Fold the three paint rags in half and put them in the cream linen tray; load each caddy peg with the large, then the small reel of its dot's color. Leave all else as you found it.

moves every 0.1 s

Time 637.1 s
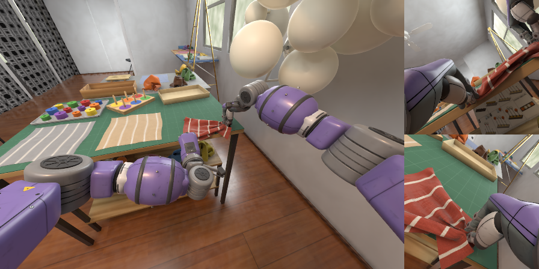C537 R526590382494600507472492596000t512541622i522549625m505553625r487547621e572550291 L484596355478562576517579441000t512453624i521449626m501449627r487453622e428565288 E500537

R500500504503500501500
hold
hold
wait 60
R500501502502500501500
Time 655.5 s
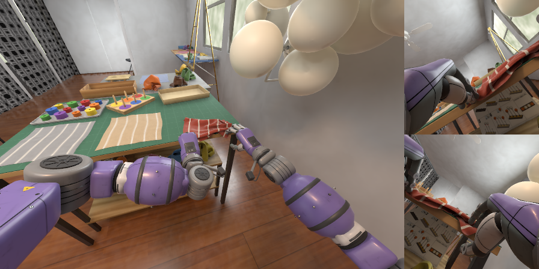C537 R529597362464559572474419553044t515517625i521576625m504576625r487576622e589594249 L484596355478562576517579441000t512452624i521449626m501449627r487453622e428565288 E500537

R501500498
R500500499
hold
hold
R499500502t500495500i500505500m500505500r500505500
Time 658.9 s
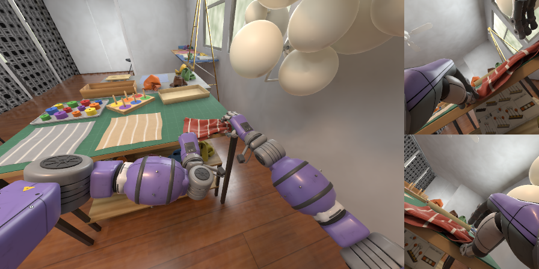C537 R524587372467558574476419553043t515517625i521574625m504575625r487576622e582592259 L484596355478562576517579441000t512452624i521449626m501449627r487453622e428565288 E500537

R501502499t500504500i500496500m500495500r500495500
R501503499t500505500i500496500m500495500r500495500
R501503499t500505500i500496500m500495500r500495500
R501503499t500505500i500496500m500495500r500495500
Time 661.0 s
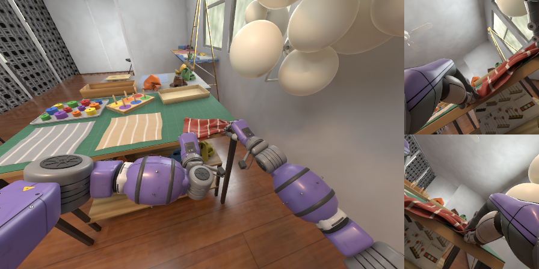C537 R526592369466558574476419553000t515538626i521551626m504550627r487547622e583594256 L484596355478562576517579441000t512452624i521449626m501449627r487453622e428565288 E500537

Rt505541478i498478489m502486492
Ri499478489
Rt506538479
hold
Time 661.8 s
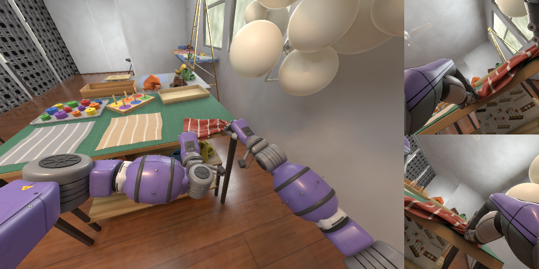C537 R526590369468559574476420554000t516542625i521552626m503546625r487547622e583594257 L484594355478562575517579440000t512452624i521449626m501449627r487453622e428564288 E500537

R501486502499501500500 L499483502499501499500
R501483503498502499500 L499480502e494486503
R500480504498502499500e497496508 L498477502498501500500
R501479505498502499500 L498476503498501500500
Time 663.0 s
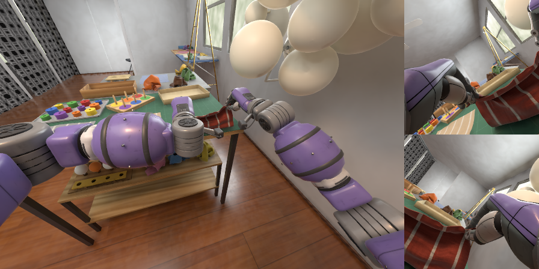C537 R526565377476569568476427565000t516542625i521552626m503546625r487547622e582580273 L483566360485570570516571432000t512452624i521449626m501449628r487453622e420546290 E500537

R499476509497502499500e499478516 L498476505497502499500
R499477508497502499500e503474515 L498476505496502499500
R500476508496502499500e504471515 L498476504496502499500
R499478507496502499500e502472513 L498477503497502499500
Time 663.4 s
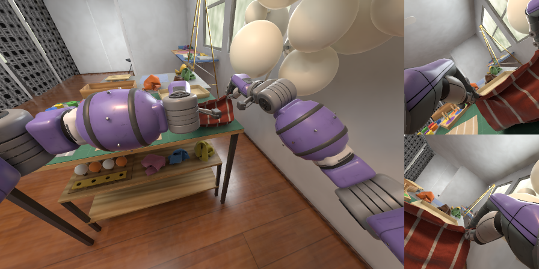C537 R526554381479573565477432570000t516542625i521552626m503546625r487547622e582568280 L482555362488574566514567427000t512452624i521449626m501448628r487453622e418540290 E500537

R499477506497502499500e499475512 L498476503497502500500
R499476506497502499500e498474511 L499476503497502500500
R499477506497502499500e498473511 L499476503497502499500
R499476506497502499500 L499476503497501499500
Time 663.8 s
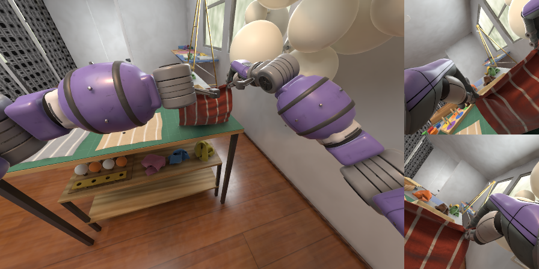C537 R525545384482576562478436573000t516542624i521552626m503546625r487547622e581557284 L481546363490577563512564424000t512452624i521449626m501448628r487453622e418534290 E500537

R499477506496502499500 L498476503497501500500
R499475506497502499500 L499475503498502500500e501483499
R499477505497502499500e494475507 L499477502498502500500
R499479504497502499500e496473506 L498478501497502499500
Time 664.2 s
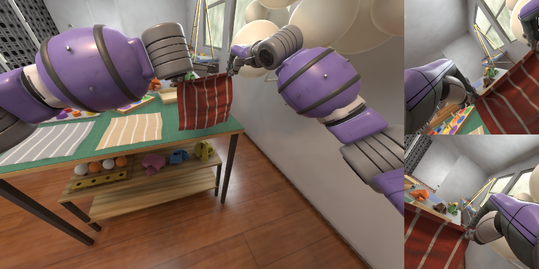C537 R525534386485580558480440578000t516542624i521552626m503546625r487547622e578547288 L481534364492580560511560421000t512452624i521449626m501448628r487453622e418528290 E500537

R500481503498502499500 L499481501
R500486503498502499500 L499486501498501500500
R501490503 L500490500
R501494501 L499495500
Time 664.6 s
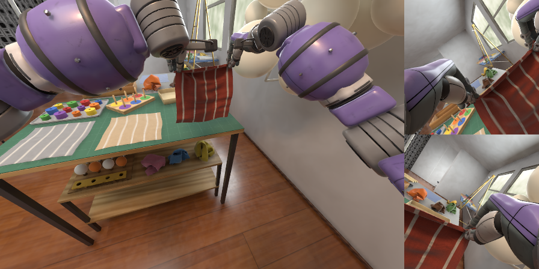C537 R525527387487582556481443580000t516543624i521552626m503546625r487547622e576540290 L481527364494582557510558419000t512452624i521449626m501448628r487453622e419524289 E500537

hold
hold
hold
hold
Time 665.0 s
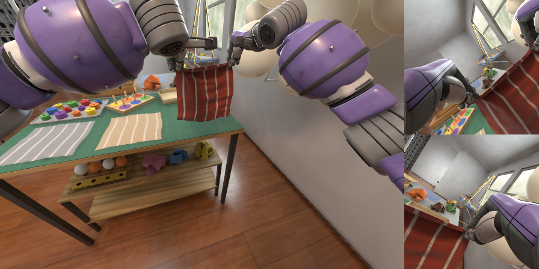C537 R525527387487582556481443580000t516543624i521552626m503546625r487547622e576539290 L481527364494582557510558419000t512452624i521449626m501448628r487453622e419524289 E500537

hold
hold
hold
hold
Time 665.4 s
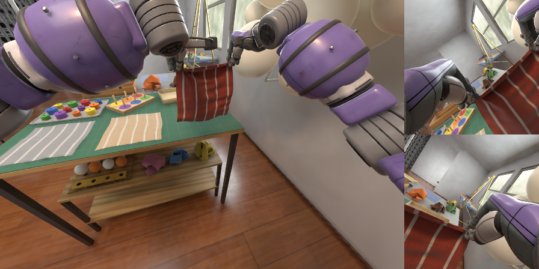C537 R525527387487582556481443580000t516543624i521552626m503546625r487547622e576539290 L481527364494582557510558419000t512452624i521449626m501448628r487453622e419524289 E500537

hold
hold
hold
hold
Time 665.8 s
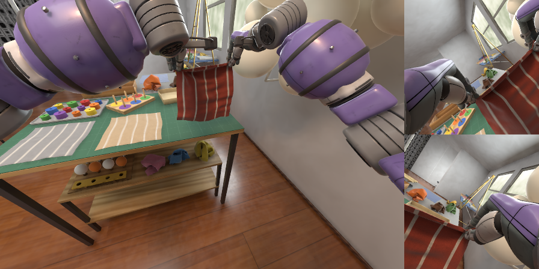C537 R525527387487582556481443580000t516543624i521552626m503546625r487547622e576539290 L481527364494582557510558419000t512452624i521449626m501448628r487453622e419524289 E500537

hold
hold
hold
hold
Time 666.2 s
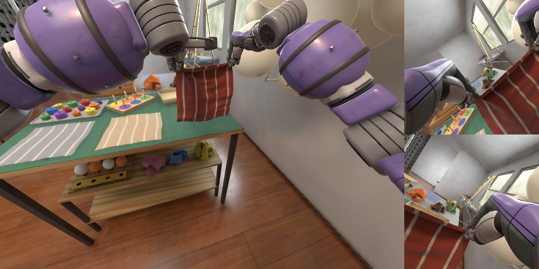C537 R525527387487582556481443580000t516543624i521552626m503546625r487547622e576539290 L481527364494582557510558419000t512452624i521449626m501448628r487453622e419524289 E500537

hold
hold
hold
hold
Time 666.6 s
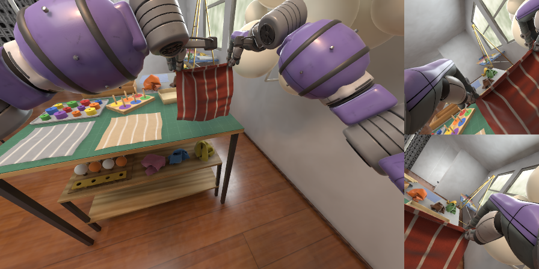C537 R525527387487582556481443580000t516543624i521552626m503546625r487547622e576539290 L481527364494582557510558419000t512452624i521449626m501448628r487453622e419524289 E500537

hold
hold
hold
hold
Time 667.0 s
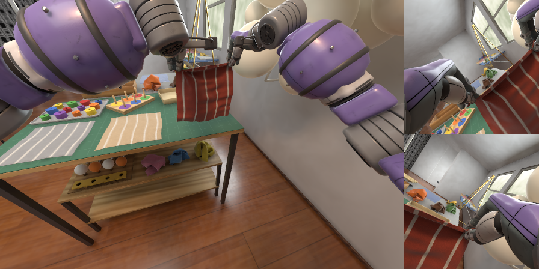C537 R525527387487582556481443580000t516543624i521552626m503546625r487547622e576539290 L481527364494582557510558419000t512452624i521449626m501448628r487453622e419524289 E500537

R499500499500501500500 L499500498
R497498498 L498499496
R494496496500501500500 L496497494500501500500
R493495494500502500500 L495495492
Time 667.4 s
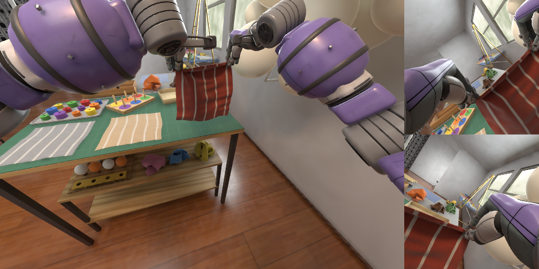C537 R523526386488582556482443580000t516543624i521552626m503546625r487547622e575539290 L480526363494582557509558419000t512452624i521449626m501448628r487453622e417524289 E500537

R491494493500503500500 L494494490500501500500
R490494492500503500500 L494494490500501500500
R490494492 L495494490500502500500
R491495493500502500500 L495495491
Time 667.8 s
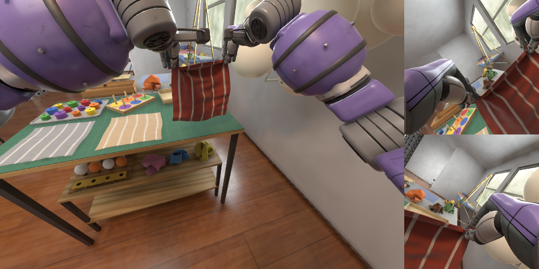C537 R520523383490582556485443581000t516543624i521552626m503546625r487547622e574538291 L478523359495582558508558419000t512452624i521449626m501448628r487453622e414523287 E500537

R493496495 L496496494499501501500
R495497497500501500500 L498497496
hold
R499500499 L500500499
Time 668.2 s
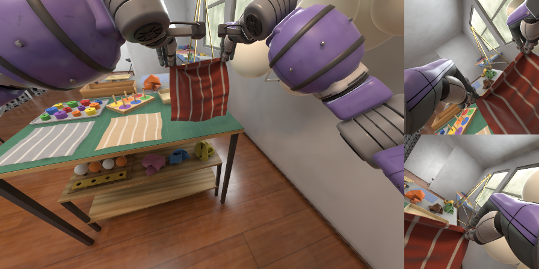C537 R517522382491582556486443581000t516543624i521552626m503546625r487547622e572537291 L477522357495582557506557418000t512452624i521449626m501448628r487453622e413522286 E500537

hold
R500500500
hold
B503502499
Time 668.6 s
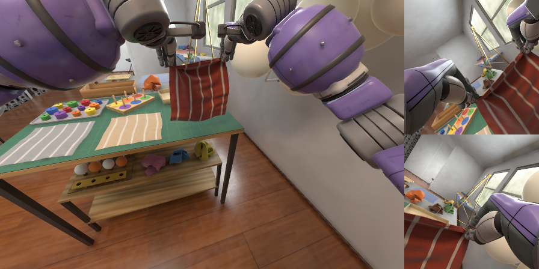C537 R517522381491582556486443581000t516543624i521552626m503546625r487547622e572537291 L477522356495582557507557418000t512452624i521449626m501448628r487453622e413522286 E500537

B510506498
B517510497
B525515496
B532519495
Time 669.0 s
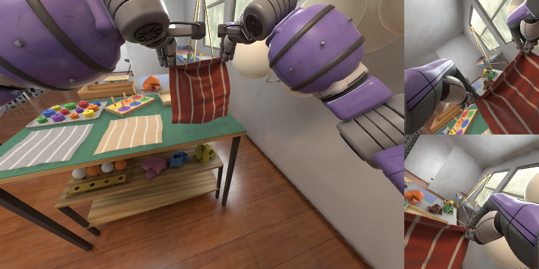C537 R517522381491582557486443581000t516543624i522553626m503545625r487547622e572537292 L476522356495582557507557418000t512452624i521449626m501448628r487453622e412523287 E500537

B538523493
B543526492
B547529492
B552531491
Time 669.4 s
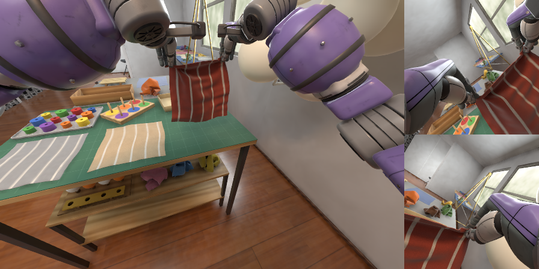C537 R517522381491582556486443581000t515545624i522554626m503545625r487547622e571537294 L477522356495582557507557418000t512452624i521449626m501448628r487453622e411522289 E500537

B556533490
B558534490
B559536489
B559536489
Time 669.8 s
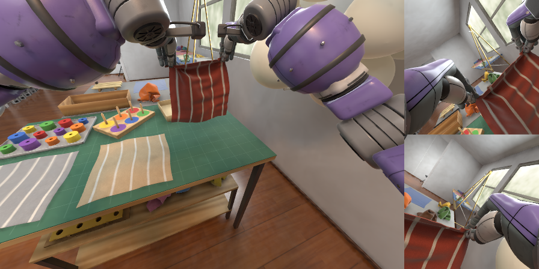C537 R517522381491582556486443581000t515545624i522554626m503545625r487547622e571537295 L477522356495582557507557418000t512452624i521449626m501448628r487453622e411522290 E500537

B558535489
B558534490
B556533490
B551530491
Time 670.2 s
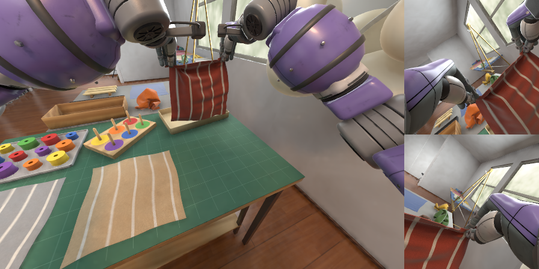C537 R517522381491582556486443581000t515546623i522554627m503546625r487547622e571537294 L477522356495582557507557418000t512452624i521449626m501448628r487453622e411522289 E500537

B548529491
B542525493
B537522494
B530518495
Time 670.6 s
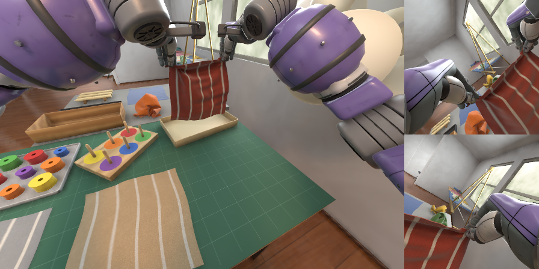C537 R517522381491582556486443581000t515547623i522554627m503546625r487547622e572537293 L477522356495582557507557418000t512452624i521449626m501448628r487453622e412522288 E500537

B523515495
B516510497
B509505498
hold
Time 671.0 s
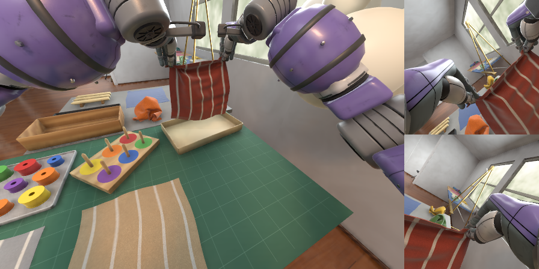C537 R517522381491582556486443581000t515547623i522555627m503546625r487547622e573537291 L477522356495582557507557418000t512452624i521449626m501448628r487453622e413522286 E500537

hold
hold
hold
hold
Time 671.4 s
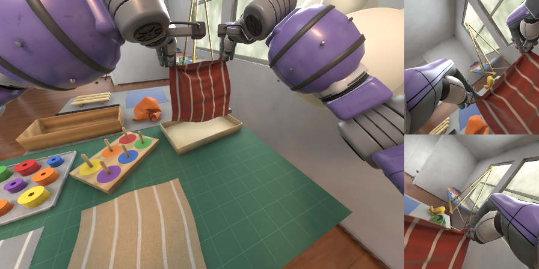C537 R517522381491582556486443581000t515547623i522554627m503546625r487547622e572537291 L477522356495582557507557418000t512452624i521449626m501448628r487453622e413522286 E500537

hold
hold
hold
hold
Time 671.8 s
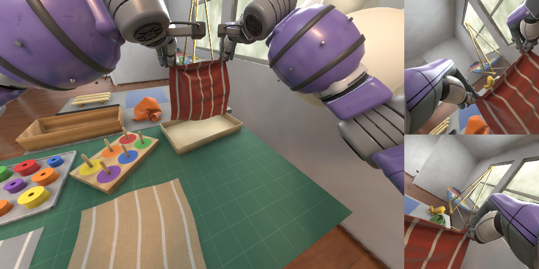C537 R517522381491582556486443581000t515547623i522554627m503546625r487547622e572537291 L477522356495582557507557418000t512452624i521449626m501448628r487453622e413522286 E500537

hold
hold
hold
hold
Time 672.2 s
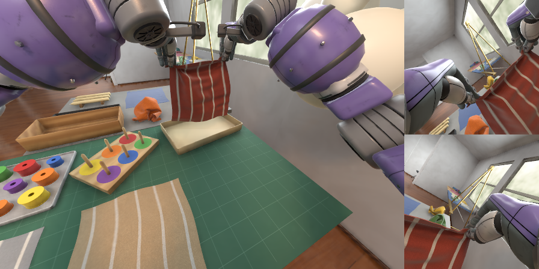C537 R517522381491582556486443581000t515547623i522554627m503546625r487547622e572537291 L477522356495582557507557418000t512452624i521449626m501448628r487453622e413522286 E500537

hold
hold
hold
hold
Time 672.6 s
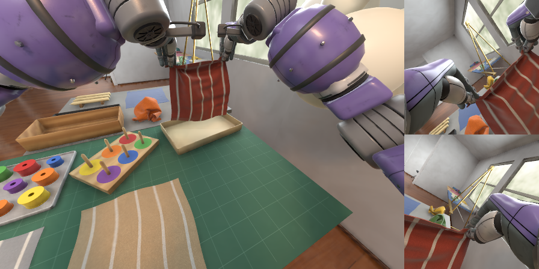C537 R517522381491582556486443581000t515547623i522554627m503546625r487547622e572537291 L477522356495582557507557418000t512452624i521449626m501448628r487453622e413522286 E500537

hold
hold
hold
hold
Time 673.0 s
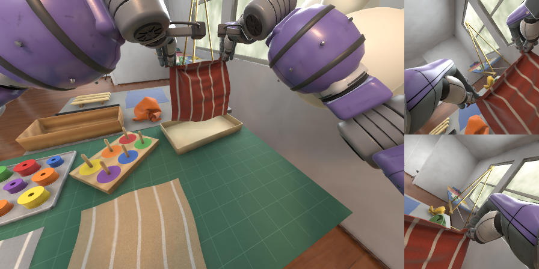C537 R517522381491582556486443581000t515547623i522554627m503546625r487547622e572537291 L477522356495582557507557418000t512452624i521449626m501448628r487453622e413522286 E500537

hold
hold
hold
hold
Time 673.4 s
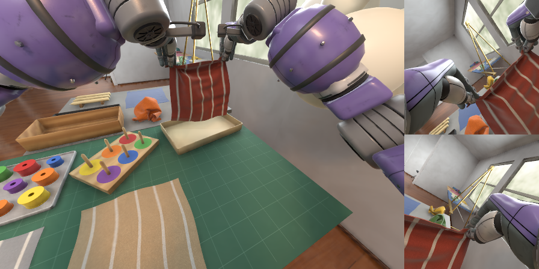C537 R517522381491582556486443581000t515547623i522554627m503546625r487547622e572537291 L477522356495582557507557418000t512452624i521449626m501448628r487453622e413522286 E500537

hold
hold
hold
hold
hold
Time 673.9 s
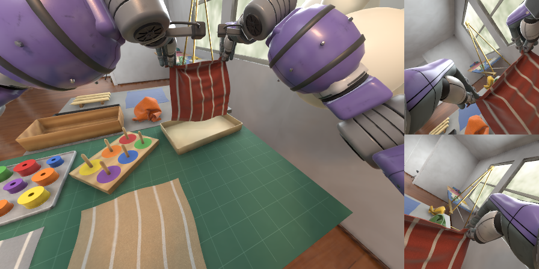C537 R517522381491582556486443581000t515547623i522554627m503546625r487547622e572537291 L477522356495582557507557418000t512452624i521449626m501448628r487453622e413522286 E500537

hold
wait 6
R502500497499500500500 L502500497499500500500
R504500494 L505500493498500500500
R507499490498500499500 L509499489498500500500
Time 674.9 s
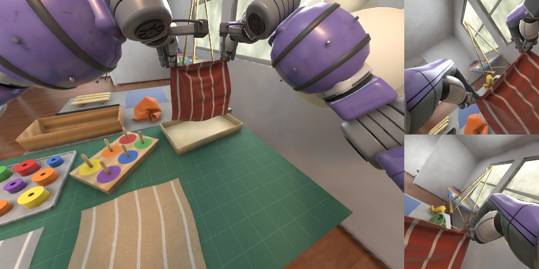C537 R518522380491582556486443581000t515547623i522554627m503546625r487547622e574537291 L478522355495583556507556417000t512452624i521449626m501448628r487453622e413522286 E500537

R509500488496500499500 L511500485497500500500
R510500486495499500500 L512500483496500499500
R512500484495500499500 L513500481495500499500
R511500484496500499500 L514500481495500500500
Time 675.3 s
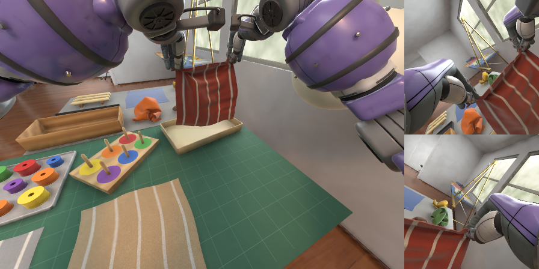C537 R522522374492586550486449585000t515547623i522555627m503546625r487547622e578536289 L483522347496586551507551414000t512452624i521449626m501448628r487453622e417520288 E500537

R511501485496500499500 L513500481495500500500
R510502486495500499500 L513500481495500499500e509492502
R509501487495500499500 L512501482496500499500e507492501
R508501487496500500500 L512501483496501500500e508489500
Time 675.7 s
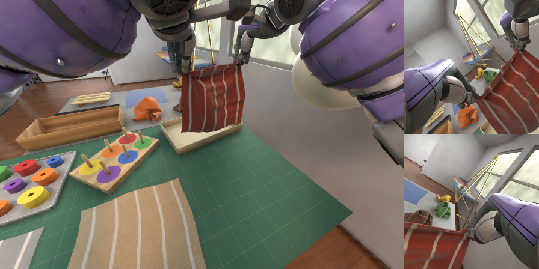C537 R527523366493589544485455588000t515547623i522555627m503546625r487547622e582535287 L489523338496589545508545411000t512452624i521449626m501448628r487453622e421517289 E500537

R509502488496500500500 L512502483495500500500e507484498
R509506488496499499500 L512505481495500500500e506483497
R508511487495499499500 L512511480496500500500e507487498
R506514491496500499500 L509514485497500500500e505495500
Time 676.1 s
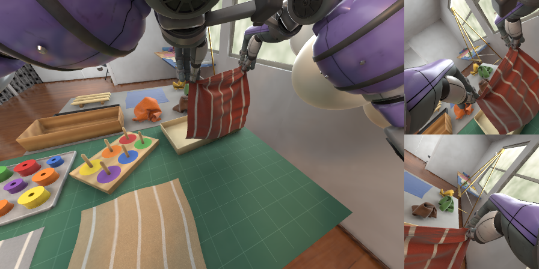C537 R531526361493592539484461591000t515547623i522555627m503546625r487547622e587536285 L494526330496592539508539408000t512452624i521449626m501448628r487453622e424511288 E500537

R504516494 L506516491497500499500e502496499
R501517499 L502517498e498495497
R500515503499500500500 L499515503
R499512505 L497512506
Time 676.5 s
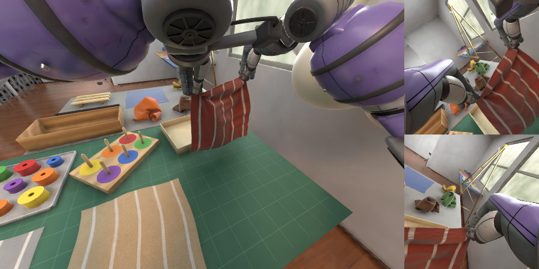C537 R531533360493593537484463591000t515548623i522555627m503546625r487547622e589540283 L495533329497593537508537408000t512452624i521449626m501448628r487453622e424510288 E500537

R499509505 L497509506
R499505503 L498505504
hold
hold
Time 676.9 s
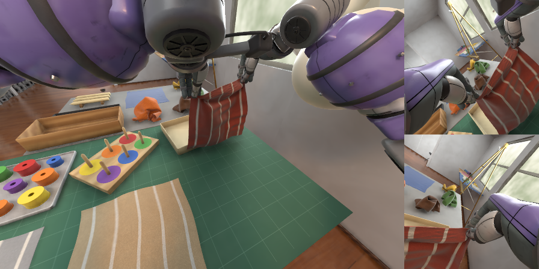C537 R531535361493593537484463591000t515548623i522555627m503546625r487547622e588541283 L494535331497593537508537408000t512452624i521449626m501448628r487453622e423512288 E500537

hold
hold
hold
hold
